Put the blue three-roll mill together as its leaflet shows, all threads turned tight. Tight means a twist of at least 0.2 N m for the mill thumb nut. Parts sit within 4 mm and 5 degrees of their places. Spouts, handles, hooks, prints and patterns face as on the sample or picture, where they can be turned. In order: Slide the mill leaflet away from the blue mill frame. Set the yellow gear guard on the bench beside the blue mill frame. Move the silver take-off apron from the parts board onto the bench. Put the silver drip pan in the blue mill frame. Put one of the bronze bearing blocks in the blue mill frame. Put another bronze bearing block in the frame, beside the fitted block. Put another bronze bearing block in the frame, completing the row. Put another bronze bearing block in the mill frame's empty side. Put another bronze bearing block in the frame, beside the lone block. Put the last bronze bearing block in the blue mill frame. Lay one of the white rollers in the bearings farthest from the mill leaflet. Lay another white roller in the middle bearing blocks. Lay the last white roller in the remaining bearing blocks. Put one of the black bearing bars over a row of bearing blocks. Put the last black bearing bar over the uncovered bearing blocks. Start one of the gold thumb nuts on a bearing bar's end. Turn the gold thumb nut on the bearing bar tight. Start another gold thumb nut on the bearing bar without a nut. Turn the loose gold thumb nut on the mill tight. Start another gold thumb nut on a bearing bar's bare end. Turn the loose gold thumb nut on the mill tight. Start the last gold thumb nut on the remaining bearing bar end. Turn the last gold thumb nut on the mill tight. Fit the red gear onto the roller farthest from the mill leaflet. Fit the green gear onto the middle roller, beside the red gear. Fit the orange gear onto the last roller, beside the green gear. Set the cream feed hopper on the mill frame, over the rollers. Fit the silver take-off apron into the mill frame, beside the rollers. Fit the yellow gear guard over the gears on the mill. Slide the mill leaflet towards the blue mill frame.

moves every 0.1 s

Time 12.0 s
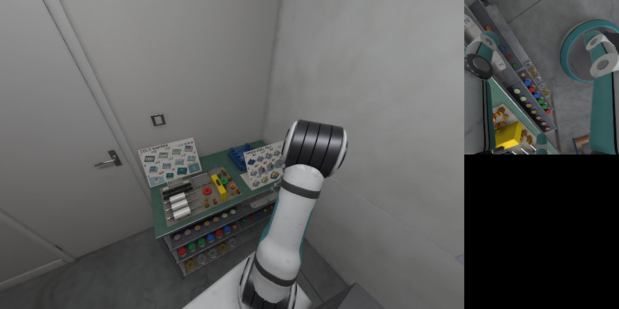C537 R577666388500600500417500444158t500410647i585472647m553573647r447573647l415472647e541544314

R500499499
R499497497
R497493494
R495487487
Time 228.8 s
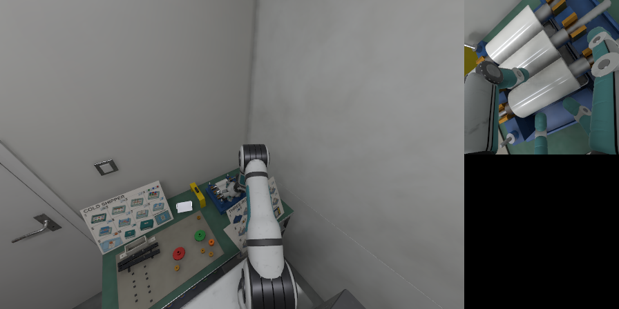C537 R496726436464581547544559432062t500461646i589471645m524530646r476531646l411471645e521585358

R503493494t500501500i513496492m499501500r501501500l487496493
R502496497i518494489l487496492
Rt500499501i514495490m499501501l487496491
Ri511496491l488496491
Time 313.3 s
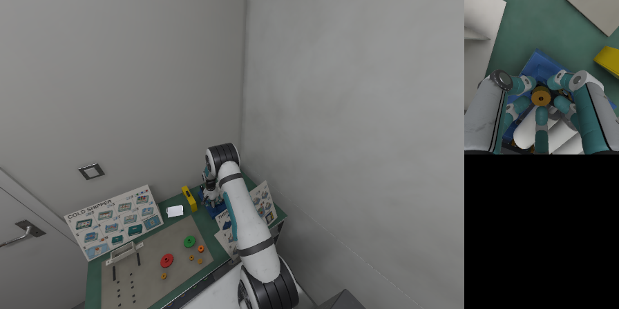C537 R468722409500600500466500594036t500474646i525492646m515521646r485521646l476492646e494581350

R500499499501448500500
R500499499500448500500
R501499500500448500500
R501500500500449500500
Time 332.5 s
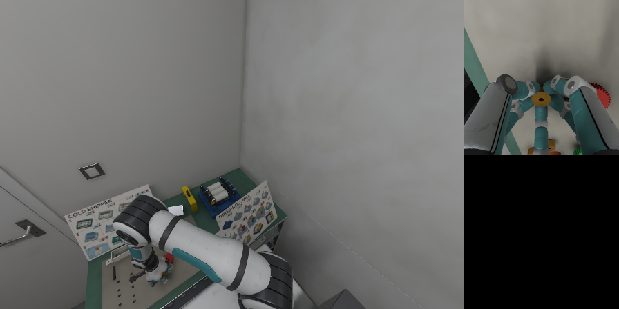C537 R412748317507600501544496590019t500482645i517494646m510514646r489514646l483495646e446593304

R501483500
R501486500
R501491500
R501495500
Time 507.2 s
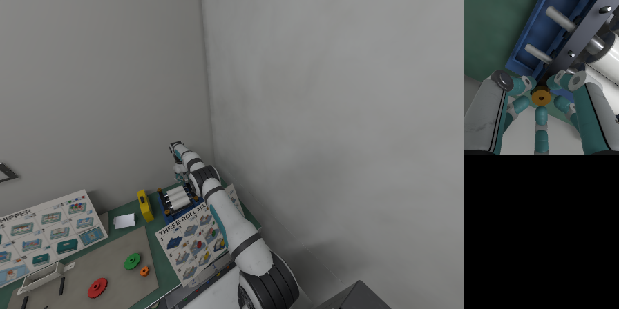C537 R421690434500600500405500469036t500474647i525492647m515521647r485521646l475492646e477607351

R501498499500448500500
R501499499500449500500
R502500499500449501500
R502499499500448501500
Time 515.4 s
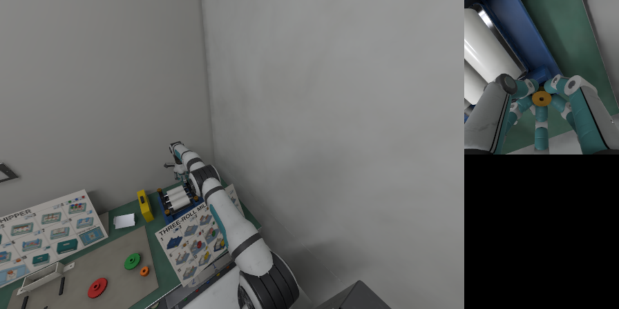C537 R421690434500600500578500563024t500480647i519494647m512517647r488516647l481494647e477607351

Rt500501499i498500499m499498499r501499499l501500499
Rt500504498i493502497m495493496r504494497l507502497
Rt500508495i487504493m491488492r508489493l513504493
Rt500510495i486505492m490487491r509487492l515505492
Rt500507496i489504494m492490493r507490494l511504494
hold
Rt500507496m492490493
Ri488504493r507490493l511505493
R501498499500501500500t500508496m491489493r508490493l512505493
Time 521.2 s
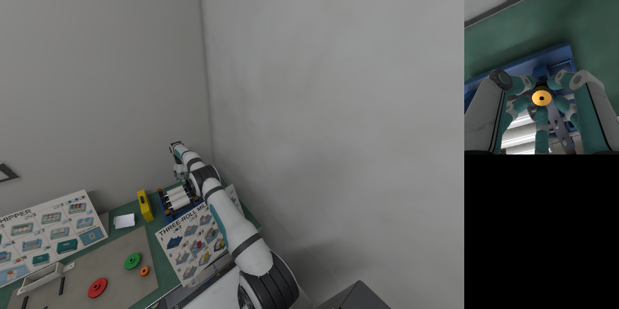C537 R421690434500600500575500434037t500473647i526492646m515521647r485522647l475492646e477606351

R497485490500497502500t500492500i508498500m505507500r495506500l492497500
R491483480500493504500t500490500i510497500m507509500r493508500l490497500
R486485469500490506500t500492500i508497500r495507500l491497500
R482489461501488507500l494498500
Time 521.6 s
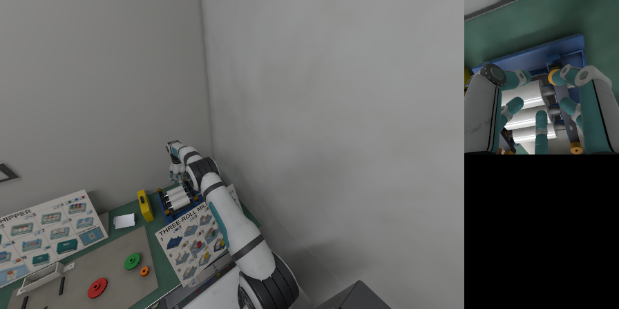C537 R417684425494600499581505441058t500463647i535489647m522530647r479529647l466489647e477592346

R479492456502487509500
R477494453503486510500
R477494453504486509500
R478495453505487509500
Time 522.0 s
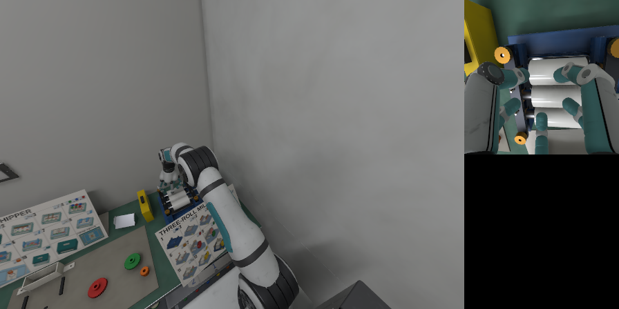C537 R406681405480598502590519460062t500461647i537488647m523531647r477532647l463488647e478574335

R478496453506488509500
R478498454507488509500
R477499454508488509500
R477499453510488508500
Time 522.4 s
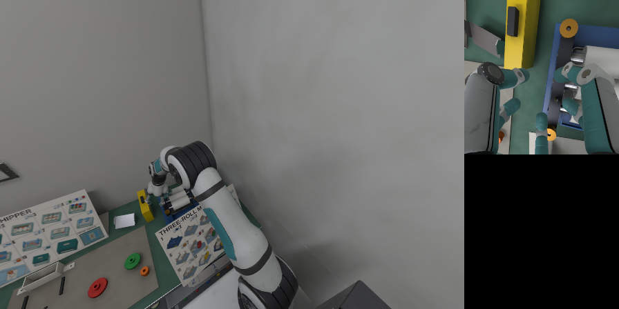C537 R395681385466594508592534481062t500461647i537488647m523532647r477532647l463488647e478563323

R477499452511488507500
R478499453511488506500
R478499454511488506500
R477499454512488506500
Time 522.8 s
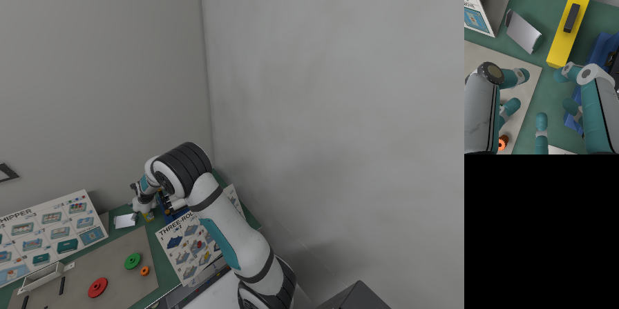C537 R384680364455588516589545505062t500461647i537488647m523532647r477532647l463488647e476557312

R478499455513489506500
R478499455513489506500
R478499455513489506500
R478501456513489506500
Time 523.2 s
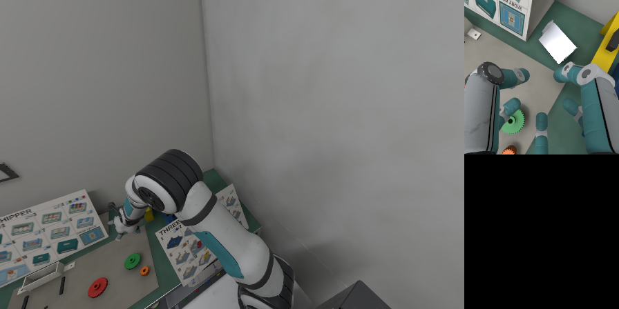C537 R374680344444579525582549529062t500461647i537488647m523532647r477532647l463488647e473556302

R478504456513489506500
R479510457513489505500
R480517458513490505500
R480522459514490505500
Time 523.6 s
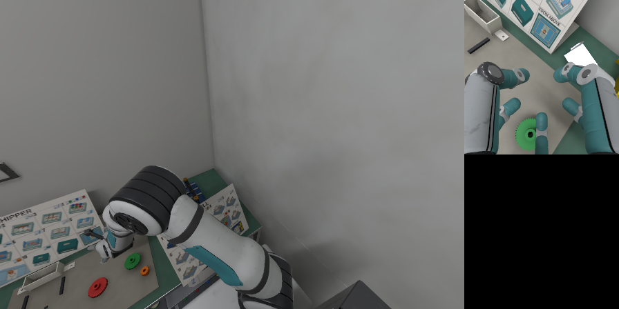C537 R364685326434569530572547552062t500461647i537488647m523532647r477532647l463488647e465560293

R480525460515491504500
R481525461515492504500
R483524463515492505500
R485522466514493504500
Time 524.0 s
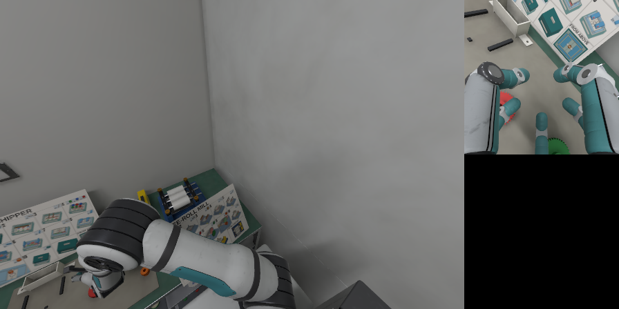C537 R355696309425556536561536570062t500461647i537488647m523532647r477532647l463488647e453573284

R486519470513495504500
R490513479510497503500
R495508487506498502500
hold
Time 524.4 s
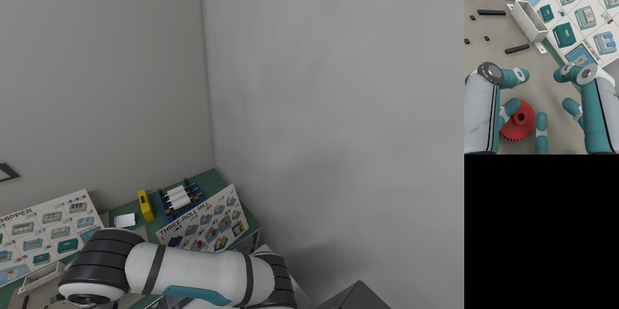C537 R350703299422548539556528578062t500461647i537488647m523532647r477532647l463488647e447583276

R501500499
hold
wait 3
R501498500
R501498501
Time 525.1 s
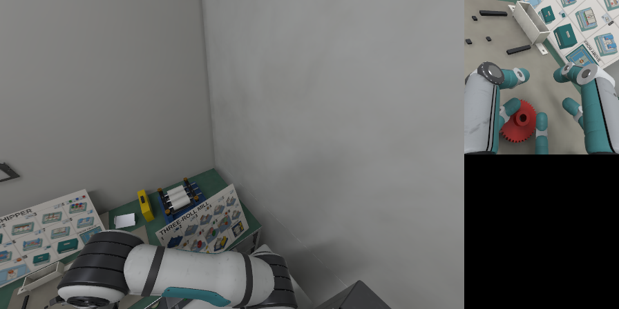C537 R350703299421547539555527579062t500461647i537488647m523532647r477532647l463488647e447583276

hold
hold
hold
R503499499
R505499499
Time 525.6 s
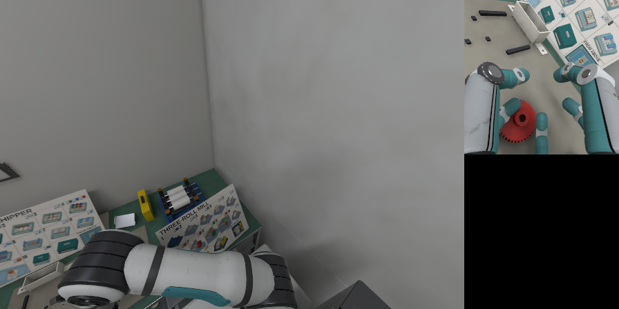C537 R350703299421547539555527579062t500461647i537488647m523532647r477532647l463488647e447583276

R506499499500499500500
R505499500
R504499500
hold
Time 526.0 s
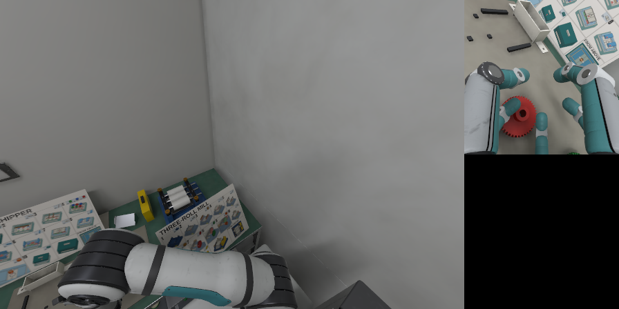C537 R351703299421547539555527579062t500461647i537488647m523532647r477532647l463488647e447582276

hold
hold
R501501500
R501505500
R501509500
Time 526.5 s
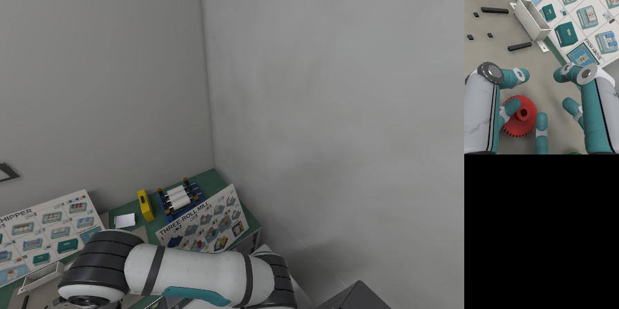C537 R351705299421547539555527579062t500461647i537488647m523532647r477532647l463488647e446583276

R501512500501500501500
R501512500
R501511500
R501506500
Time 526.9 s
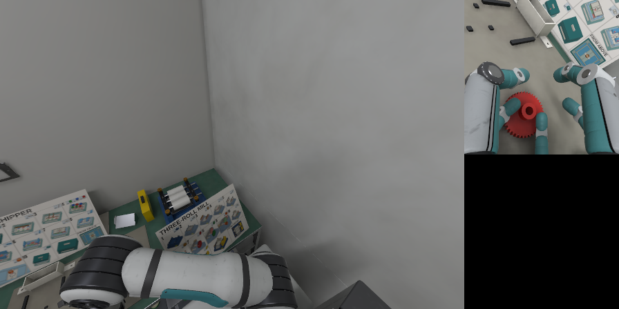C537 R351710299420546539555527579062t500461647i537488647m523532647r477532647l463488647e444588276

R502503500t500502500i498501500m499498500r501498500l502501500
R502502500t500506500i494502500m497496500r503495500l505502500
R502502500t500509500i491503500m495493500r504493500l507503500
R502502499t500510500i489503500m493491500r505491500l509505500
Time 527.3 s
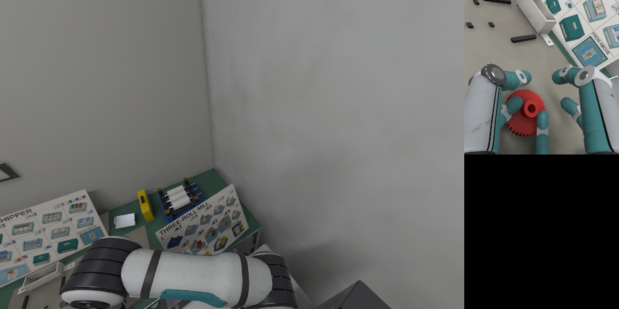C537 R352712299420546539555527579053t500466647i533489647m521528647r481529647l468487646e443589276

R502503499t500511500i489504500m493490500r505489500l510505500
R502503500t500511500i489504500m493490500r506489500l511506500
R502502500t500507500i497501499m496495499r499497499l503503500
R502502499t500501498i496501497m498498497r501494496l503504497
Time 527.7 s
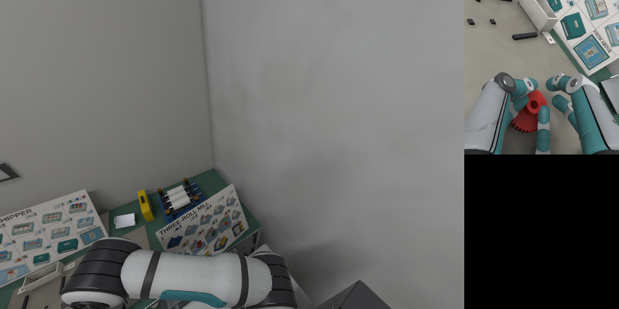C537 R352713298421547539555527579030t500479647i521493647m513518647r488523648l477489648e443590276

R502502499m499499497r500494496
hold
hold
Rl500505499
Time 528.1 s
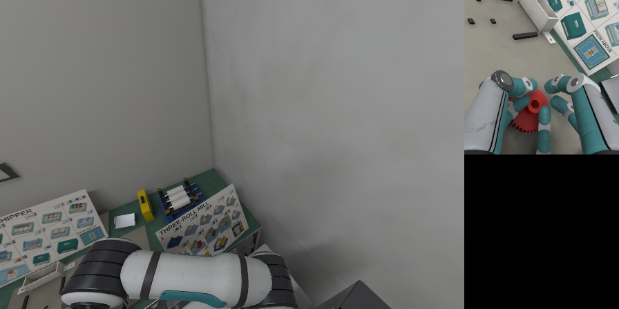C537 R352713298420546539555527579029t500477645i519494644m512517644r490522645l479488645e443591276

hold
hold
R502498500
R502493500
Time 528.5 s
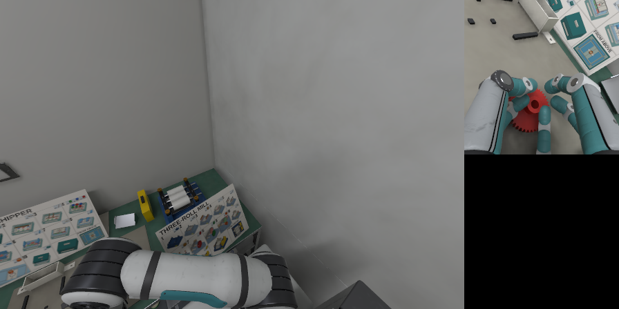C537 R353713298421547539555527579029t500477645i519494644m512517644r489522645l478488645e443590276

R502488499
R501484499
R501483500
R502486500
